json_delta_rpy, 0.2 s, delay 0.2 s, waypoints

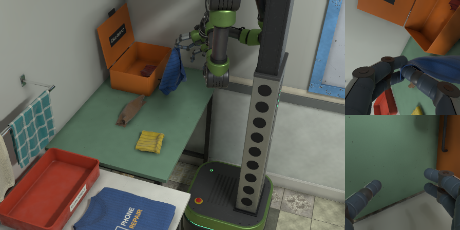R 302 -256 132, 47 0 -88, 88 0 47, 60, tips 0 -39 145, 12 38 147, -12 38 147. L 368 -74 321, 87 19 -46, -38 -33 -86, 0, tips 0 5 142, 12 -2 146, -12 -3 143. Base. Camera -290 1824 1401, 27 -75 -60, -94 -34 1

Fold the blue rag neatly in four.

{"right": {"rotation": {"roll": 0.1, "pitch": -0.4, "yaw": -0.1}, "grip": 0.47, "thumb": {"thumb_x": 0.0, "thumb_y": 0.3, "thumb_z": 0.0}, "index": {"index_x": 0.0, "index_y": -0.4, "index_z": 0.0}, "middle": {"middle_x": 0.0, "middle_y": -0.4, "middle_z": 0.0}}, "left": {"position": {"x": -3.0, "y": -8.0, "z": -0.3}, "rotation": {"roll": -10.3, "pitch": 3.1, "yaw": 5.3}, "thumb": {"thumb_x": 0.0, "thumb_y": -13.3, "thumb_z": -7.2}, "index": {"index_x": 0.0, "index_y": 14.9, "index_z": -8.0}, "middle": {"middle_x": 0.0, "middle_y": 6.1, "middle_z": -2.8}}, "base": {"forward": -0.4, "left": 0.1, "turn_left": 0.0}}
